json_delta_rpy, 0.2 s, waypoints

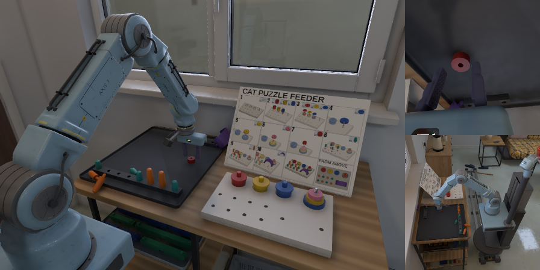R 592 -39 37, -1 0 -100, 1 100 0, 43. Base. Camera -156 -474 532, 81 39 -44, 42 -91 -3

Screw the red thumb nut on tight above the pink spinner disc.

{"arm": {"position": {"x": -0.9, "y": -0.7, "z": -15.0}, "rotation": {"roll": 0.0, "pitch": -0.7, "yaw": 0.0}}, "base": {"forward": 0.0, "left": -0.1, "turn_left": 0.0}}
